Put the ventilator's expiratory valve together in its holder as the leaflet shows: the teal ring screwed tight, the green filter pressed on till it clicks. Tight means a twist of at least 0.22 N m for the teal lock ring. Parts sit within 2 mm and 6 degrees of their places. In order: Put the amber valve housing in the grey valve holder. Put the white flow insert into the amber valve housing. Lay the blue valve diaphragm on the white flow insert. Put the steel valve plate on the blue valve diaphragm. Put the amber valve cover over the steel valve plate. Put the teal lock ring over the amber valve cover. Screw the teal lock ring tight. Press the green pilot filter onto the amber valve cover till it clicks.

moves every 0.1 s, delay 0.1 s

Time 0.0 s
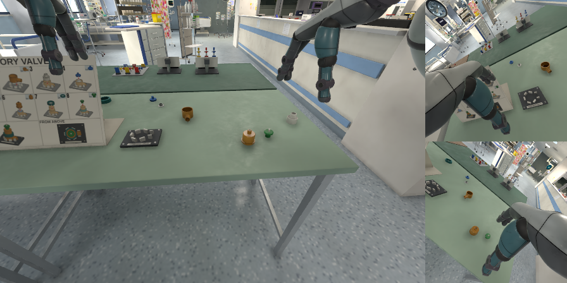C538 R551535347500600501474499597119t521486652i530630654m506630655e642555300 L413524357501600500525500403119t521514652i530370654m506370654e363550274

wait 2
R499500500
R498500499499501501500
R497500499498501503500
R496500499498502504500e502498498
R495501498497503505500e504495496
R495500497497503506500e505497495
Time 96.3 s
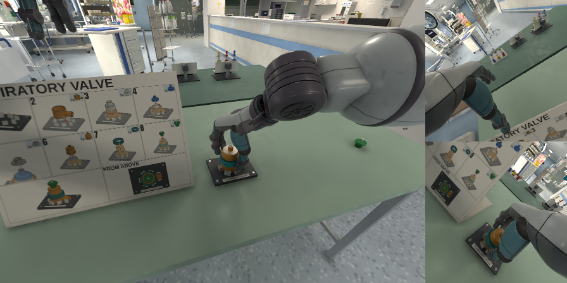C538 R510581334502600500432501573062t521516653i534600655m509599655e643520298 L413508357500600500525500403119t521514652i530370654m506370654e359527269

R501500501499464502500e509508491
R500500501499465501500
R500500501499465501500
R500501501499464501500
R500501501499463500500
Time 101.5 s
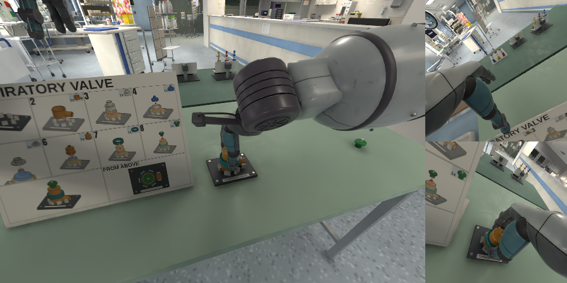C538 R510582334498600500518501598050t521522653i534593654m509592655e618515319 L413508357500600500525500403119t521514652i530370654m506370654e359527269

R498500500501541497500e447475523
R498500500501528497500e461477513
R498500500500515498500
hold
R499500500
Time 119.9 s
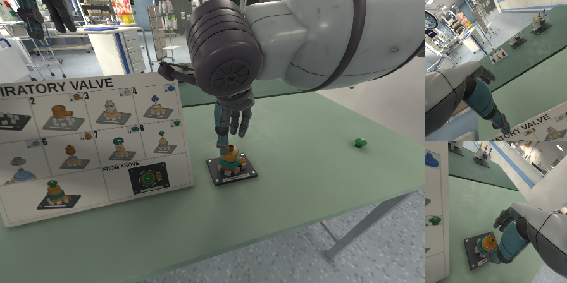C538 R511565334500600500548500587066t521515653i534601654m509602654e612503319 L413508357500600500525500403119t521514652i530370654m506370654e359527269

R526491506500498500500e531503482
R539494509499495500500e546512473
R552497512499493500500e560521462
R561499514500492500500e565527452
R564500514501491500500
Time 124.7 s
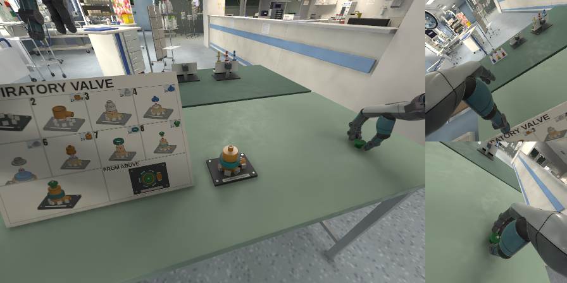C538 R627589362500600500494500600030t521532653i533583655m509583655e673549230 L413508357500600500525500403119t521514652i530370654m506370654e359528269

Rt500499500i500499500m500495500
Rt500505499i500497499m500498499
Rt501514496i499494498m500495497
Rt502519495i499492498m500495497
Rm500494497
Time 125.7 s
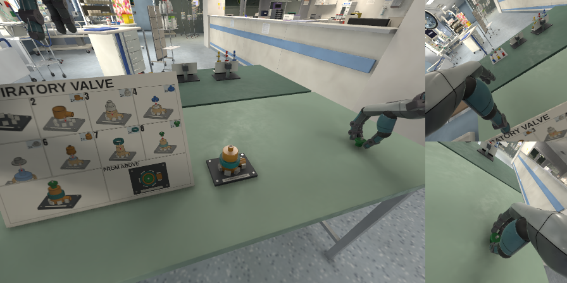C538 R627586361500600500494500600025t521535653i534580655m509580654e673549231 L413508357500600500525500403119t521514652i530370654m506370654e359528269

R475475494500495500500
R459475491500489499500t502517495m499492497
R447481488500483500500e498495516
R441486487499480500500t502520495i498490497m499491497e498496519
R440489486499480500500t502521494i498488496m500490496e497494522
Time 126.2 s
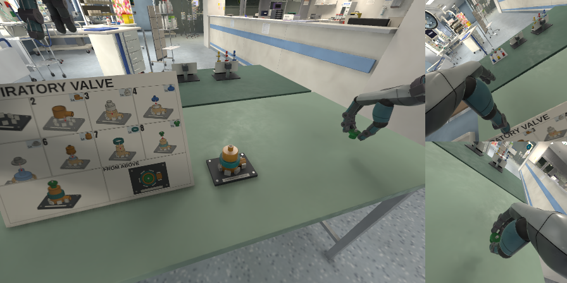C538 R608575357500600501476499597024t522535653i534581655m509580654e672547237 L413508357500600500525500403119t521514652i530370654m506370654e359527269

R439489486500480501500t502522493m500489496e496493523
R439489485500480501500
R439489486499480501500
R438490486499480501500
R438489486499480501500
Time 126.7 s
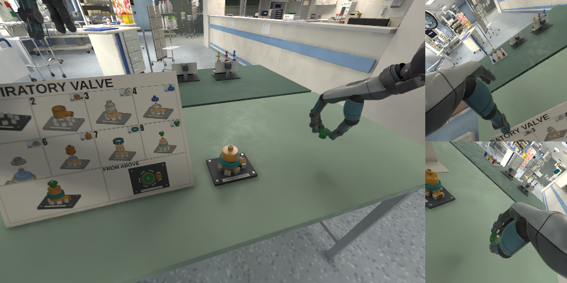C538 R573569349501600500441500581024t521535653i534580654m509580654e669541252 L413508357500600500525500403119t521514652i530370654m506370654e359527269

R439490486499480501500
R439489486500480501500
R439489486500480501500
R439489486500480501500e478479543
R438490486499481501500e475476545
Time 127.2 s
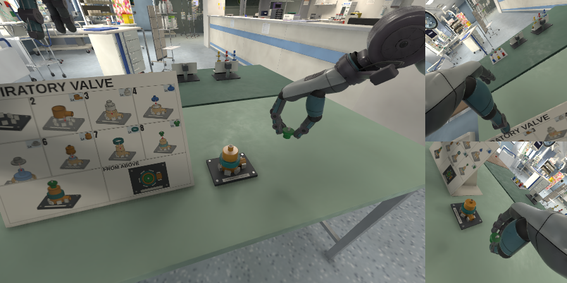C538 R542564341501600500416500555024t521535653i534580654m509580654e661532274 L413508357500600500525500403119t521514652i530370654m506370654e359527269

R438490486500481501500e471477546
R440492486500481501500e468479545
R448496488499486501500
R460501491499492501500
R475507494500496501500
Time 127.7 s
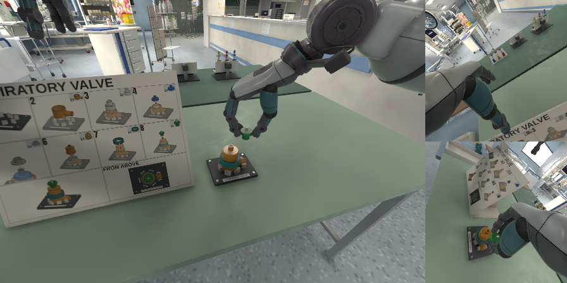C538 R516561335501600500405501531024t521535653i534580654m509580654e646522295 L413508357500600500525500403119t521514652i530370654m506370654e359527269

R487509497
R496507499
R499503500
R500501500
hold
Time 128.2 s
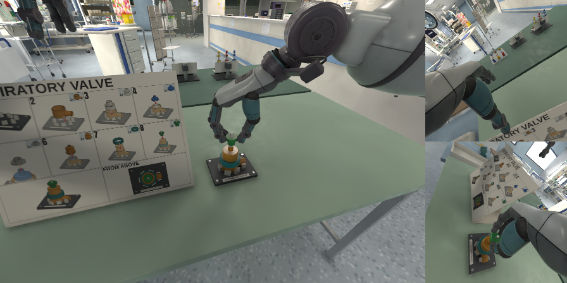C538 R510564334500600500404500529024t521535653i534580654m509580654e644522297 L413507357500600500525500403119t521514652i530370654m506370654e359527269

hold
hold
R500502502
R501504502
R501505501
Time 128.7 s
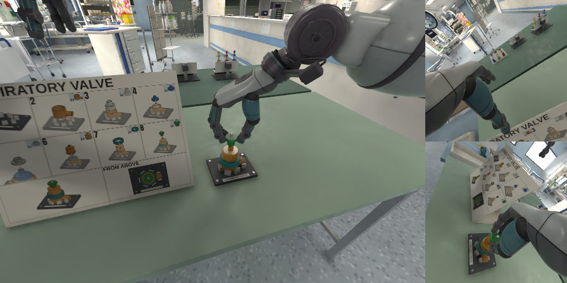C538 R511565334500600500404500529024t521535653i534580654m509580654e644523297 L413508357500600500525500403119t521514652i530370654m506370654e359527269

R500504500
R500504500
R500504500
R500504500
R500503500
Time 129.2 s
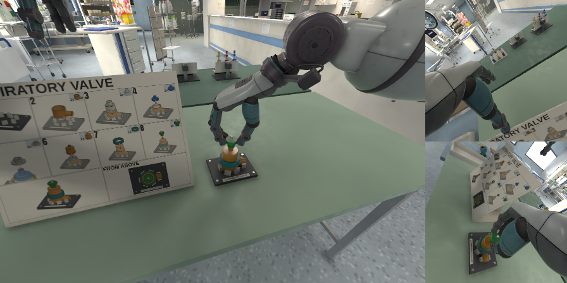C538 R511567334500600500404500529024t522535653i534580654m509580654e645524297 L413508357500600500525500403119t521514652i530370654m506370654e359527269

R500503500
hold
hold
hold
R500502500
R501504500
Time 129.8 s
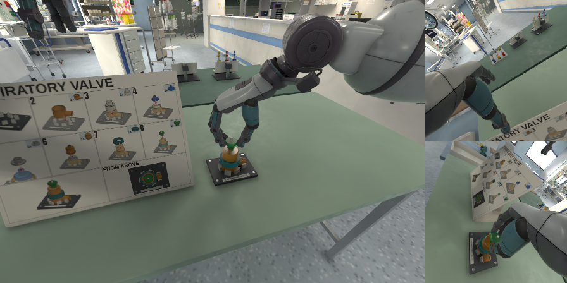C538 R511568334500600500404500529024t521535653i534580654m509580654e645524297 L413508357500600500525500403119t521514652i530370654m506370654e359527269

R501506500
R500505501
R500505500
R500504500
R500504500e501498499
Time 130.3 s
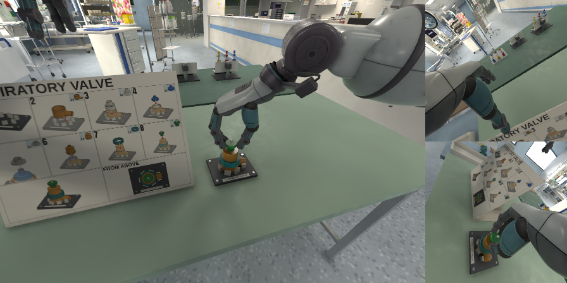C538 R511570335500600500404500529024t521535653i534580654m509579654e645525297 L413507357500600500525500403119t521514652i530370654m506370654e359527269

hold
R500501500
R500498500
R500496500
R500494500
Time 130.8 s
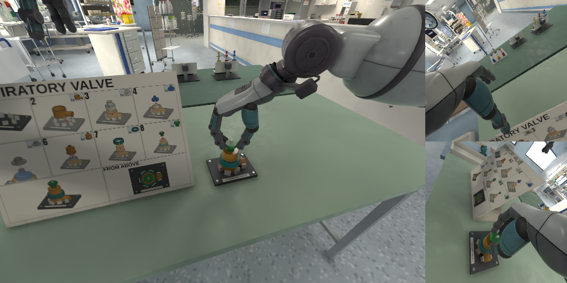C538 R511569335500600500404500529024t521535653i534580654m509579654e645524297 L413508357500600500525500403119t521514652i530370654m506370654e359527269

R500494500
hold
hold
hold
R500501500
R500502500
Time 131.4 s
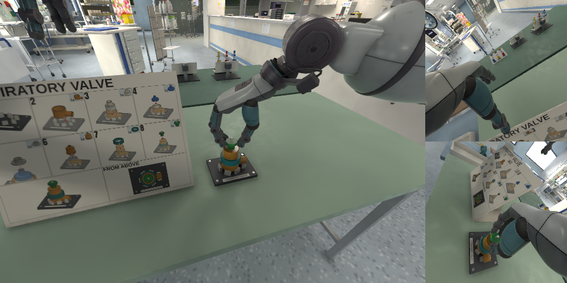C538 R511568335500600500404500529024t521535653i534580654m509579654e645524297 L413508357500600500525500403119t521514652i530370654m506370654e359527269

R500502499
R500501500
hold
R500500500
hold
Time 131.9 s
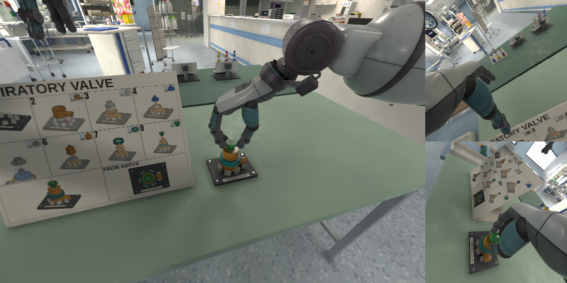C538 R511569335500600500404500529024t521535653i534580654m509579654e645524297 L413508357500600500525500403119t521514652i530370654m506370654e359527269

hold
R500500499501500501500t503522494i498488497
R500501499501500502500
R501501499
R501501499
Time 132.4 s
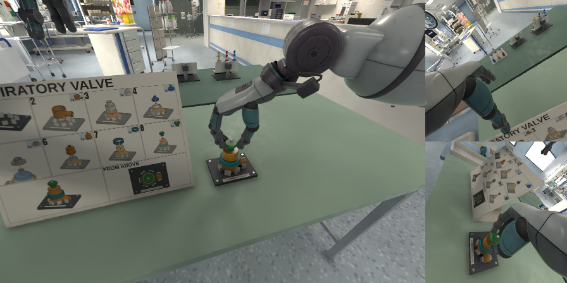C538 R511569334498600501404498529024t522535653i534580655m509579654e646525296 L413508357500600500525500403119t521514652i530370654m506370654e359528269

R500501500
R500502500
R500501500
hold
hold
Rt501511497i499493498m500495498
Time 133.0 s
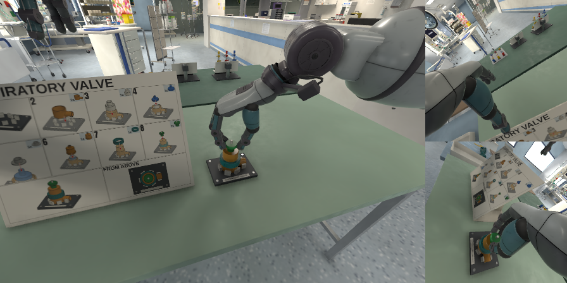C538 R511570334498600501404498529025t522534653i534580655m509580654e646525296 L413508357500600500525500403119t521514652i530370654m506370654e359527269

Rt500499500i500499500m500499500
Ri500501500m500501500
hold
Rt500501500i500502500m500501500
Rt500499500m500501500
Rt500496500i500505500m500506500
Rt500491500i499510500m500511500
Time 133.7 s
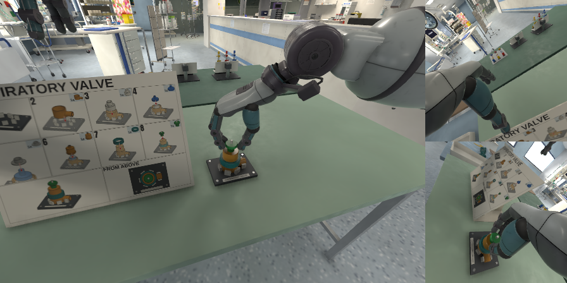C538 R511570334498600501404498529029t521532653i534583655m509582654e646525296 L413508357500600500525500403119t521514652i530370654m506370654e359527269

Rt500491500m500512500
Rt500494500i500506500m500507500
Rt500498500m500502500
Rm500499500
R500495500
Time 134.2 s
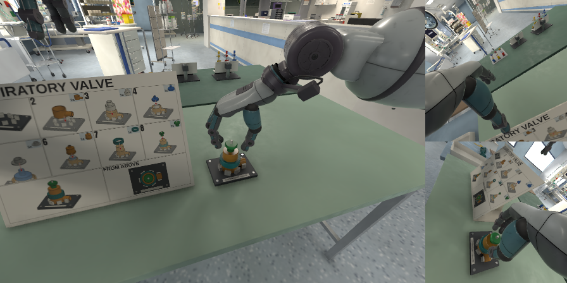C538 R511570334498600501404498529048t521524653i534593655m509593654e646525296 L413508357500600500525500403119t521514652i530370654m506370654e359527269

R500487500
R500481500
R500479500e499492500
R499480500e498489500
R500482500499501498500
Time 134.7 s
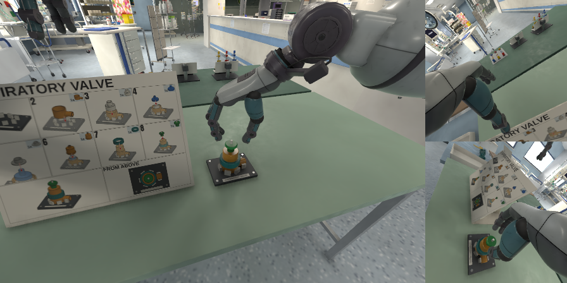C538 R511561334498600501404498529048t521524653i534593655m509592654e645522296 L413508357500600500525500403119t521514652i530370654m506370654e359527269

R504480500499503498500
R510474500499504499500
R522472498499504500500e512505487
R537474496500505500500e520512477
R548481495500506500500e527514466
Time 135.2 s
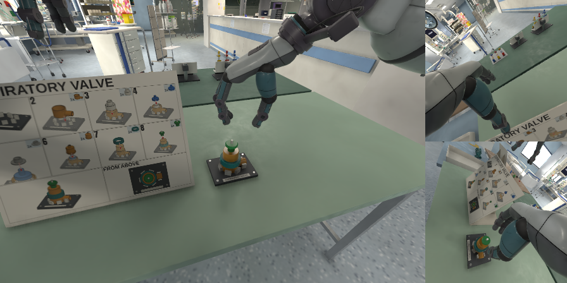C538 R522547333500600500407499536048t521524653i534593655m509592654e649522291 L413508357500600500525500403119t521514652i530370654m506370654e359528269

R552487494500506500500
R549492494499506499500
R541494496499505499500
R530496498499504499500
R519498499
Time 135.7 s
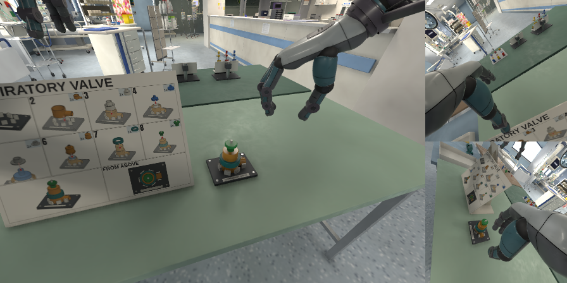C538 R543543331500600500410500544048t521524653i534593655m509592654e661529273 L413507357500600500525500403119t521514652i530370654m506370654e359527269

R511499499500501499500
R505500500
R502500500
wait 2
R500500500
hold
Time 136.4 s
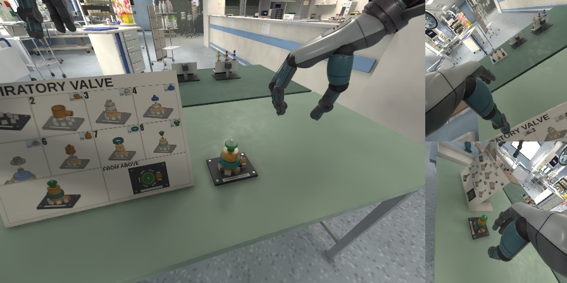C538 R545543330500600500411500545048t521524653i534593655m509592654e662530271 L413507357500600500525500403119t521514652i530370654m506370654e359527269

R496501501
R489502501500499500500
R479505502500498500500
R468508504500497500500
R456511505500496500500
R446513506500494500500
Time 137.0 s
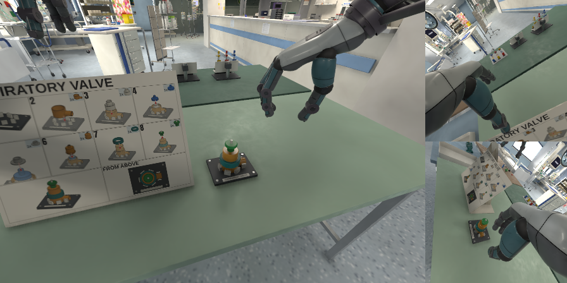C538 R532546332501600500409501541048t521524653i534593655m509592654e656526282 L413507357500600500525500403119t521514652i530370654m506370654e359527269

R444520506501494501500
R449531506501494501500
R463539504500494501500
R482540502500495501500
R495533500501496501500e500509501
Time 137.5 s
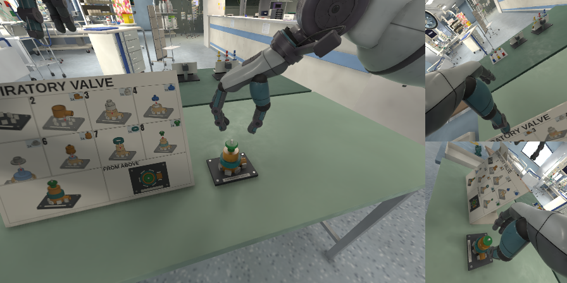C538 R511560334501600499405501532048t521524653i534593655m509592654e644527299 L413507357500600500525500403119t521514652i530370654m506370654e359527269

R501523499
R501513499
R500507500500499500500
R500503501
hold
